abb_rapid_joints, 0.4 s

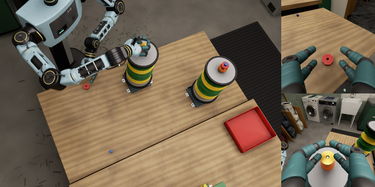R joints 95 20 -66 73 114 -59 61, 562 86 458, 17 87 -46, 98 -18 2, 7, tips 19 -13 129, 19 10 128, -19 21 131, -19 -24 131. L joints 26 31 -79 123 7 -40 118, 317 -121 68, 36 -79 -50, -91 -42 0, 53, tips 19 35 131, 19 -35 131, -19 -35 131, -19 35 131. Torso joints 623. Base. Camera 868 -558 1589, -14 34 -93, 82 57 8
T_ROB_R: MoveAbsJ [95.5,20.3,-66.1,72.6,114.3,-59.1,61.2], vmax, fine, tool0;
T_ROB_R: g_MoveTo 7.0;
T_ROB_R: Set_thumb [18.6,-12.9,129.3];
T_ROB_R: Set_index [18.6,10.3,128.1];
T_ROB_R: Set_middle [-18.6,21.2,131.0];
T_ROB_R: Set_ring [-18.6,-23.7,131.0];
T_ROB_L: MoveAbsJ [25.9,31.0,-79.3,123.2,6.8,-40.1,118.1], vmax, fine, tool0;
T_ROB_L: g_MoveTo 53.3;
T_ROB_L: Set_thumb [18.6,34.6,131.0];
T_ROB_L: Set_index [18.6,-34.9,131.3];
T_ROB_L: Set_middle [-18.6,-34.9,131.0];
T_ROB_L: Set_ring [-18.6,35.1,131.1];
Set_torso [622.7];
Set_base [0.0,0.0,0.0];

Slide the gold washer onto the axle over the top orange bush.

T_ROB_R: MoveAbsJ [95.0,20.6,-66.2,73.1,114.2,-58.8,61.1], vmax, fine, tool0;
T_ROB_R: g_MoveTo 6.6;
T_ROB_R: Set_thumb [18.6,-12.7,129.2];
T_ROB_R: Set_index [18.6,10.4,128.1];
T_ROB_R: Set_middle [-18.6,10.8,127.7];
T_ROB_R: Set_ring [-18.6,-14.2,128.3];
T_ROB_L: MoveAbsJ [26.0,30.3,-79.4,122.2,6.8,-39.8,118.0], vmax, fine, tool0;
T_ROB_L: g_MoveTo 53.0;
T_ROB_L: Set_thumb [18.6,34.2,131.0];
T_ROB_L: Set_index [18.6,-34.6,131.3];
T_ROB_L: Set_middle [-18.6,-35.0,131.0];
T_ROB_L: Set_ring [-18.6,35.2,131.1];
Set_base [0.2,0.1,0.0];
